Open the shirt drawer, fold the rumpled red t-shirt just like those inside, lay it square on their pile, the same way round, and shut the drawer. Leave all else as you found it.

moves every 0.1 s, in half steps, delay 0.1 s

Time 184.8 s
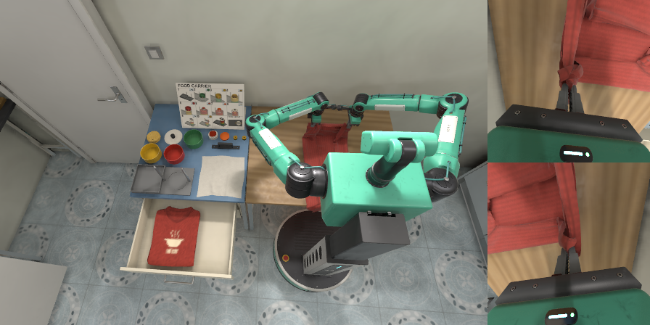C563 R637825469500600500506500600003e712734429 L585825473500600500494500400004e501768433

R497454452 L499454452
R497456452500500498500 L497454452
R497456454 L497454454
R497454454e511472491 L497456454e488480499
R499456456e513472489 L497458456
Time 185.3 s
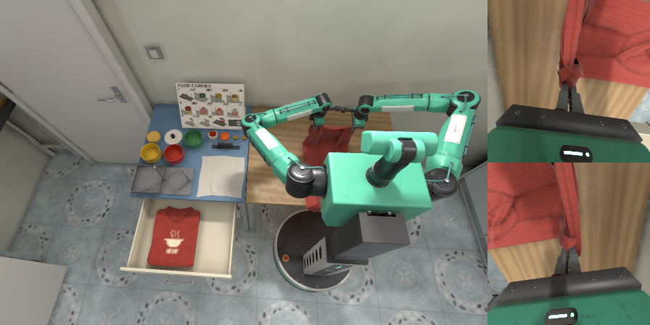C563 R636813457501600501506499600003e717727426 L585813460500600500494500400004e496765432

R500474472e504486496 L498474472
R499492488 L501490488
hold
hold
hold
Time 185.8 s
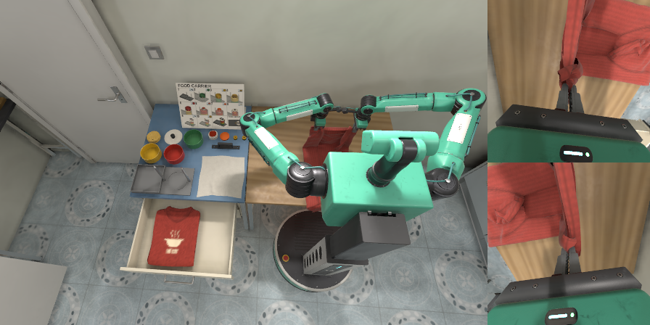C563 R636808453501600500506500600003e719723424 L584809456500600499494499400004e495762432

hold
hold
L502496498
hold
L500498498
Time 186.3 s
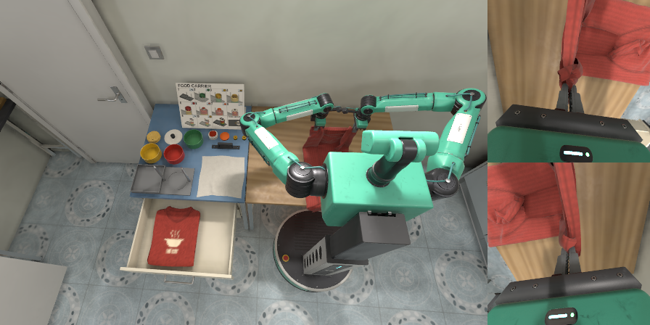C563 R636808452501600500506500600003e719723424 L585808456500600500494500400004e495762432

R500498498
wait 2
B496500500
B485500500
B470500500
B456500500
